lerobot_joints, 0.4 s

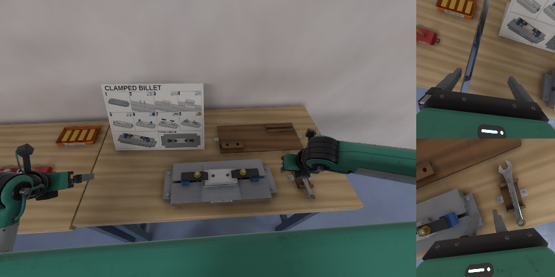R joints 62 75 -92 134 -131 70 77, 414 -328 955, 26 -3 -97, -17 -99 -2, 33. L joints -19 34 23 137 -143 91 13, 409 429 1004, 51 3 -86, 6 -100 0, 110. Torso joints 759. Base. Head -4 52. Camera 127 -6 1543, 61 -4 -79, -7 -100 0
{"right_j1.pos": 62.0, "right_j2.pos": 74.6, "right_j3.pos": -91.6, "right_j4.pos": 134.0, "right_j5.pos": -131.0, "right_j6.pos": 70.2, "right_j7.pos": 77.4, "right_grip.pos": 30, "left_j1.pos": -18.8, "left_j2.pos": 33.6, "left_j3.pos": 23.4, "left_j4.pos": 137.2, "left_j5.pos": -142.5, "left_j6.pos": 91.3, "left_j7.pos": 13.4, "left_grip.pos": 100, "t1.pos": 759.5, "forward.pos": 0.0, "left.pos": 0.0, "turn_left.pos": 0.0, "pan.pos": -3.9, "tilt.pos": 52.0}

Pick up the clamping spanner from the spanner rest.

{"right_j1.pos": 56.2, "right_j2.pos": 85.8, "right_j3.pos": -93.7, "right_j4.pos": 127.0, "right_j5.pos": -136.0, "right_j6.pos": 51.1, "right_j7.pos": 60.8, "right_grip.pos": 30, "left_j1.pos": -18.6, "left_j2.pos": 33.7, "left_j3.pos": 23.3, "left_j4.pos": 137.1, "left_j5.pos": -142.6, "left_j6.pos": 91.3, "left_j7.pos": 13.4, "left_grip.pos": 100, "t1.pos": 759.5, "forward.pos": 0.1, "left.pos": 0.1, "turn_left.pos": 0.0, "pan.pos": -3.8, "tilt.pos": 51.9}
